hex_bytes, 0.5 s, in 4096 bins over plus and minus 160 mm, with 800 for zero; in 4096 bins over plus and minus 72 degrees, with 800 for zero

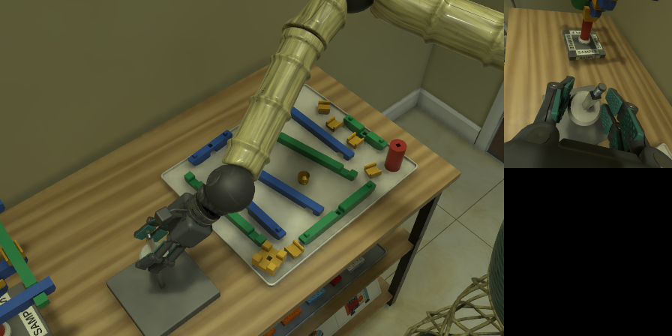R -203 965 580, -70 70 -12, -17 0 99, 56. Base. Camera 1147, 0 78 63, 100 0 0

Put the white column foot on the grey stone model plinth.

5857FFA8680080080092E800800800
